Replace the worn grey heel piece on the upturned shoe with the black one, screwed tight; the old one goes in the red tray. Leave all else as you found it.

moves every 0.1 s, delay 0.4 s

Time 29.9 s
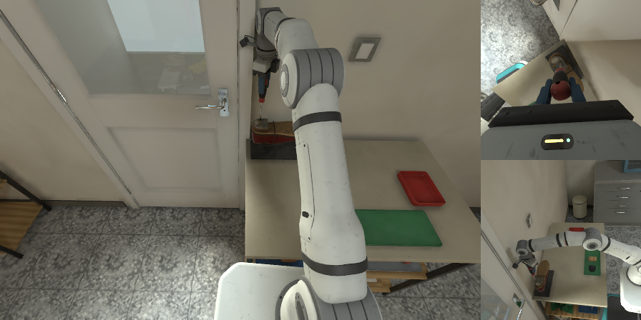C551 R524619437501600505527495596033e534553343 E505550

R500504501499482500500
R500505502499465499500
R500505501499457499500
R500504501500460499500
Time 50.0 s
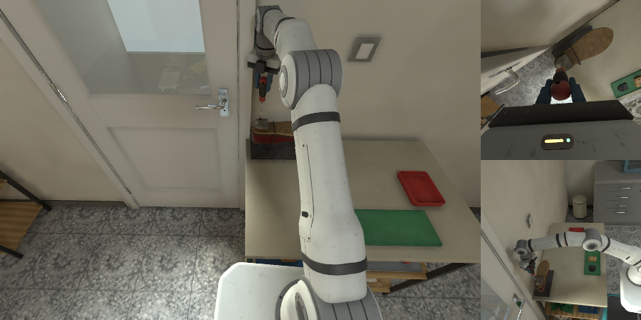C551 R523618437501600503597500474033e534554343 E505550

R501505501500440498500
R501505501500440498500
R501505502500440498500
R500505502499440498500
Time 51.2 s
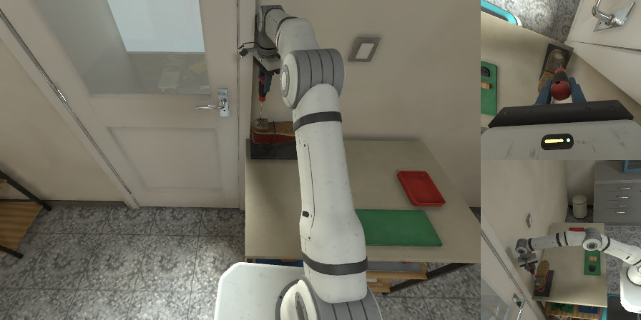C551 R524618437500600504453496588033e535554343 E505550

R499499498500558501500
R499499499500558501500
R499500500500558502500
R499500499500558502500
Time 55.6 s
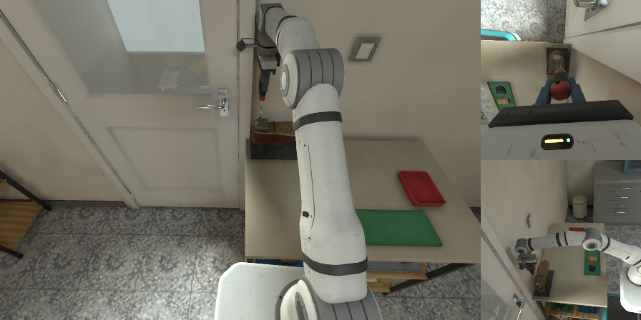C551 R524617437500600504508496600033e535553342 E505550

R498499499500558502500
R499499499500557502500
R500500500500557502500
R499500500500558502500
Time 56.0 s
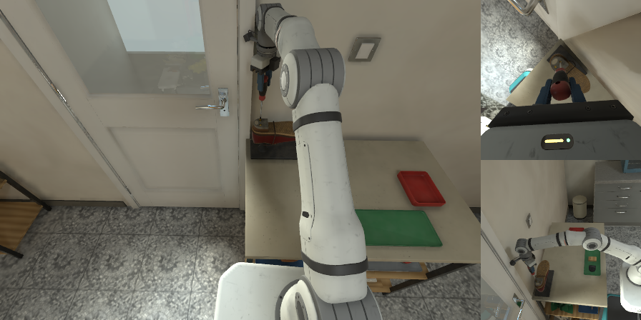C551 R524617437501600504579497561033e534553343 E505550

R499500500500558502500
R500499500500558502500
R500501501500558501500
R500502501500555501500
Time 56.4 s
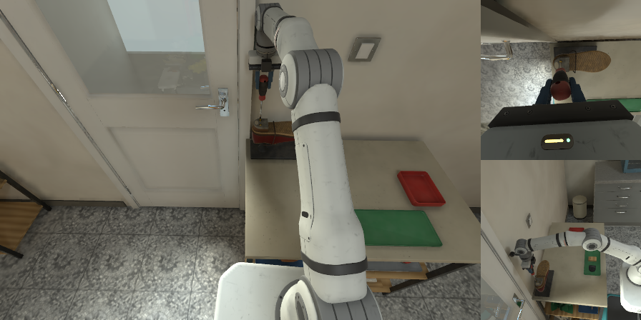C551 R523617437501600503599500485033e534554343 E505550

R499504501500540501500
R500505500500524501500
R500505500
R500505500500503500500
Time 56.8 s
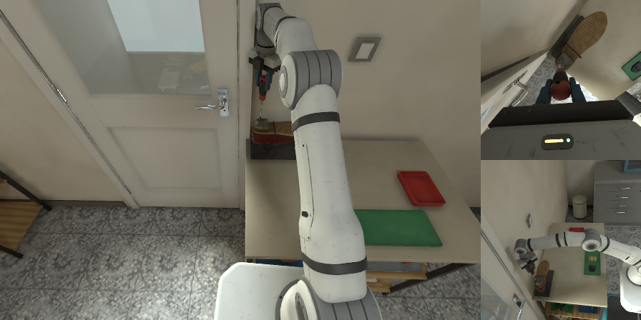C551 R523617437501600502556502417033e534555344 E505550

hold
hold
hold
R500505500500476499500
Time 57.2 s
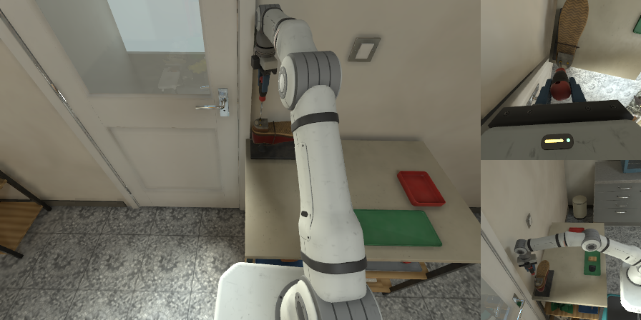C551 R523618438500600503528503404033e534555344 E505550

R500505500500453499500
R500505500500442498500
R500505500500441498500
R501505500500440498500
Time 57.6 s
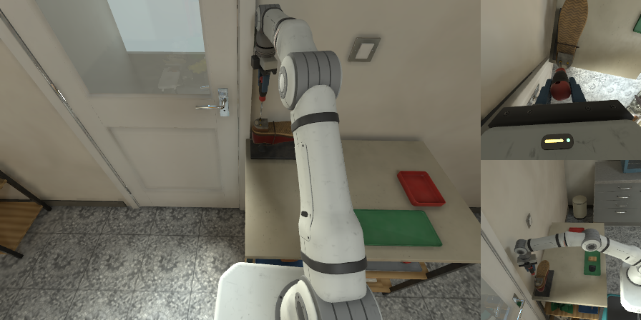C551 R523618437500600503538503407033e534555344 E505550

R501505500500439498500
R501505500500439498500
R501505500500440498500
R501505501499440498500
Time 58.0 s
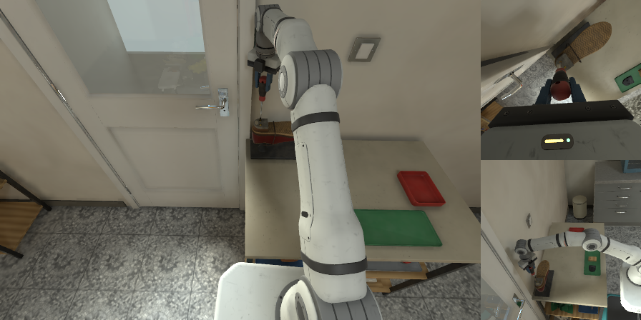C551 R523618437501600503593500464033e534554343 E505550

R501505502499440498500
R501505501500440498500
R501505501500440498500
R501505501500440498500
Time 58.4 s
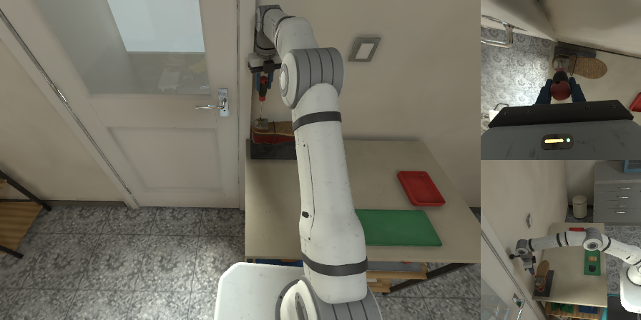C551 R524618437501600504589497545033e534553343 E505550

R500505502499439498500
R500505502500439498500
R500504501500443498500
R500500501500461499500
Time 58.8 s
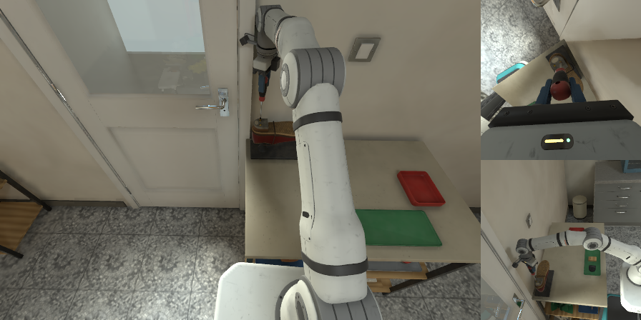C551 R524617437500600505526495596033e535553343 E505550

R500497501500484499500
R500496500500516500500
R500497499500542501500
R500499498500555502500
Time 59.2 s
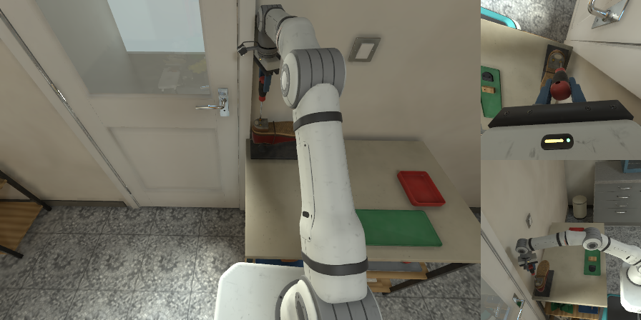C551 R524617437500600505455496589033e535553343 E505550

R499500499500557502500
R499499499500557502500
R499499499500558501500
R499499499500558501500
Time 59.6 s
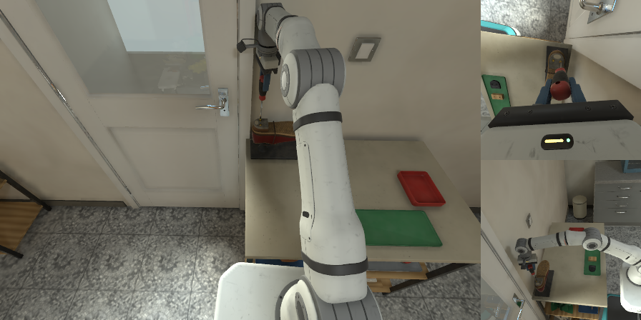C551 R524617437500600504499496600033e535553343 E505550

R499500499500558502500
R499500499500557502500
R500500499500558502500
R499499500500558502500
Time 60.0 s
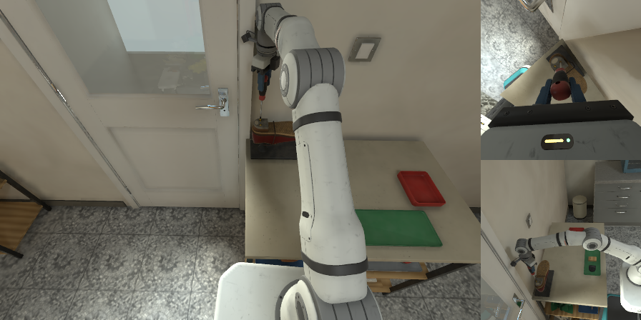C551 R524617437501600504572496569033e534553342 E505550

R499499500500558502500
R499499501500557502500
R499500501500557502500
R499501501500558502500
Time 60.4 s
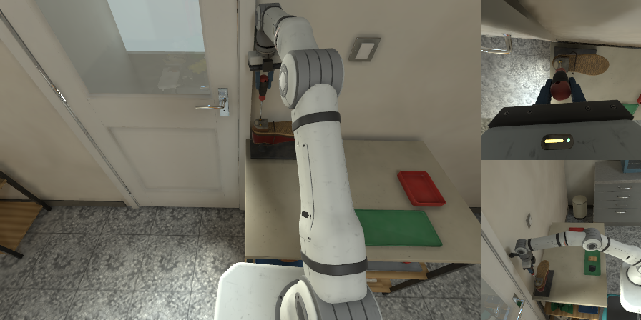C551 R523617437501600503600499494033e534553343 E505550

R500503500500555501500
R500504500500541501500
R500505500500524501500
R500506500500510500500
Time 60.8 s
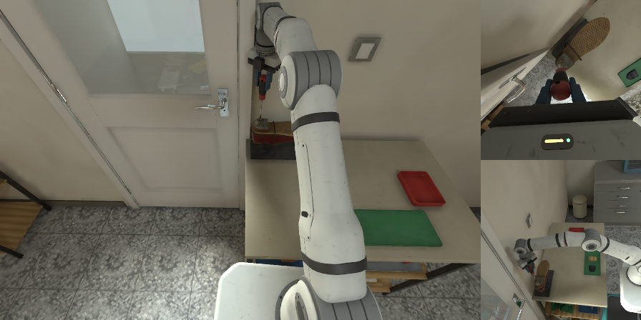C551 R523617437500600503564502423033e534555344 E505550

R500505500500503500500
hold
hold
R500505500500476499500
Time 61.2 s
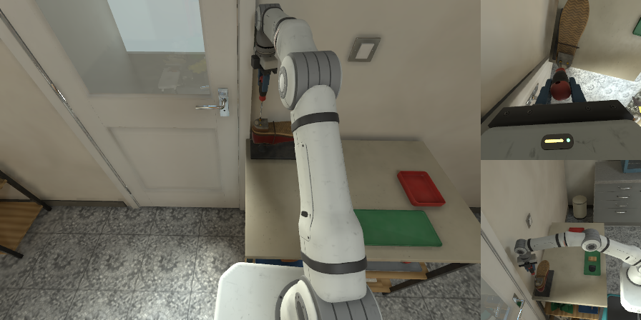C551 R523618437500600503528503404033e534555344 E505550

R500505500500453499500
R500505499499441498500
R501504500499442498490
R500500501500511501490
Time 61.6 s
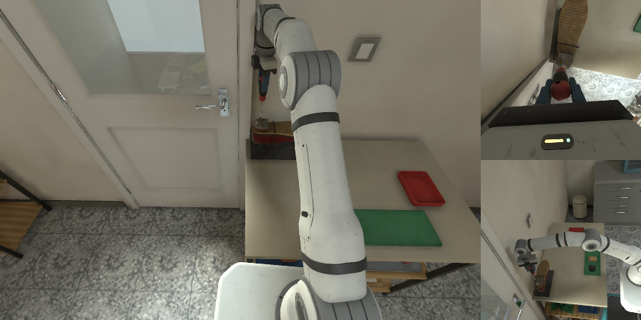C551 R523618437500600503537503407033e534554344 E505550

R500499501500533502490
R500499500500525501490
hold
hold
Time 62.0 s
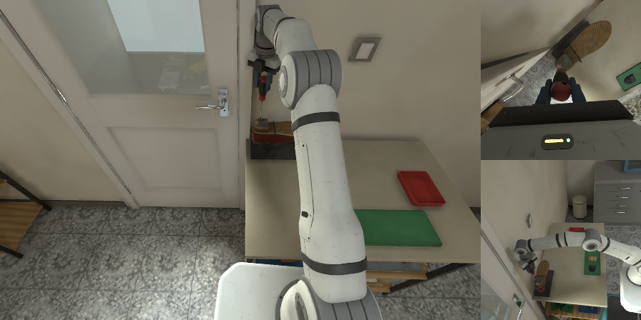C551 R523618437500600503578502437033e534554343 E505550

R499501501500516500500
R498503501499533500500
R499503501500542501500
R500503501500542502500
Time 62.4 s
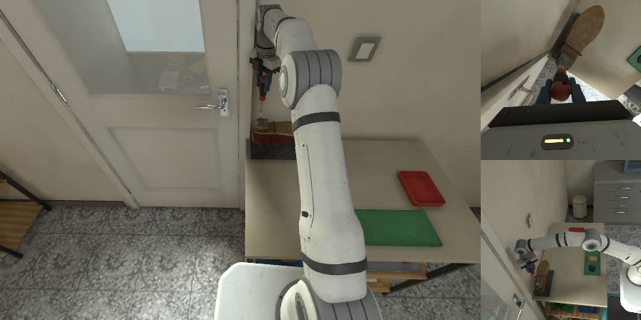C551 R523618437500600503562503422033e534554343 E505550

R500503501500542502500
R499503501500537502500
R499503500500509501500
R499503500500478500500
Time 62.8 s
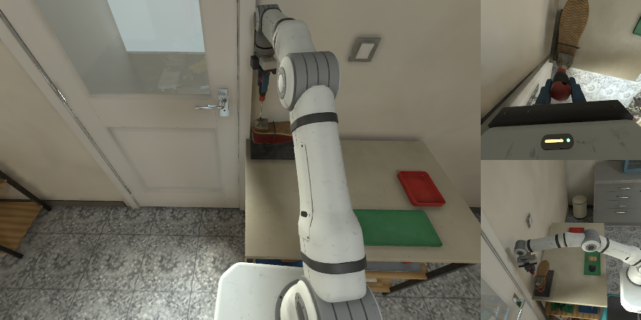C551 R523618438501600503515503401033e534555344 E505550

R499503500500461500500
R499503500500458499500
R500503499500457499500
R500503500500457499500
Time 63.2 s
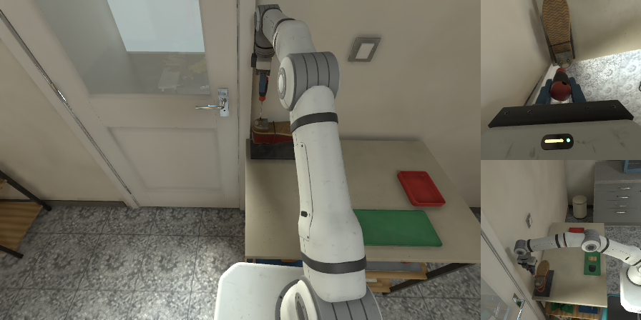C551 R523618438501600503499503400033e534555344 E505550

R501503500499457500500
R501503500499457499500
R500503500500457499500
R500503499500457499500
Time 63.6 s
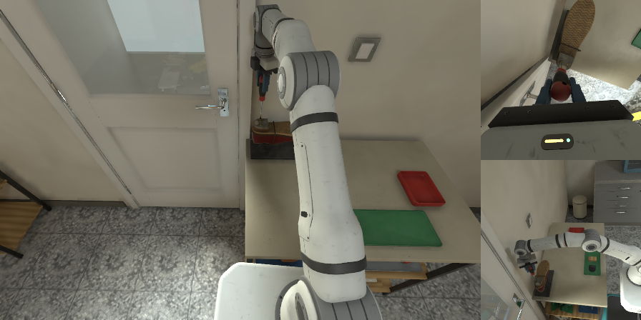C551 R523618437501600503555502417033e534555344 E505550

R501503500500457499500
R501503500500459499500
R501503500500473499500
hold
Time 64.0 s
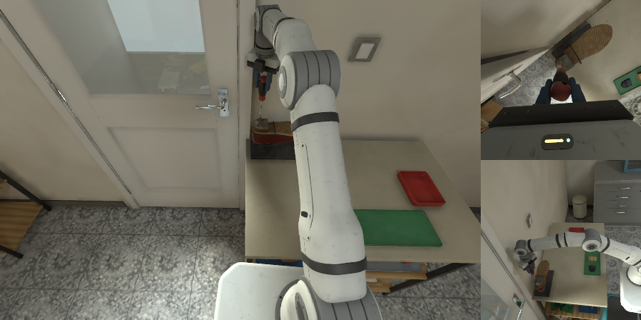C551 R523618437501600504592500462033e534554344 E505550

hold
hold
R500496500500498500500
R499490500500499500500
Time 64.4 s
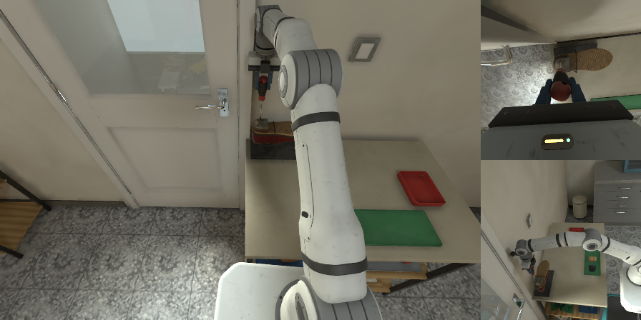C551 R523618437501600504600499499033e534554343 E505550

R499489500500516500500
R499494498500535501500
R500499495500545501500
R500500490500547501500
R500498486501548501500
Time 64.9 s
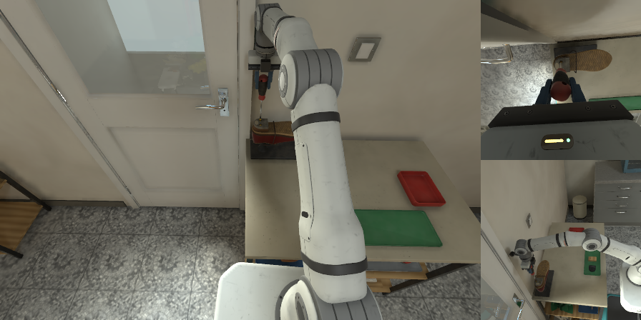C551 R523616437501600504600499498033e534553343 E505550

R500499485501548502500
R500501488500548502500
R501503492499548502500
R500504497500547501500
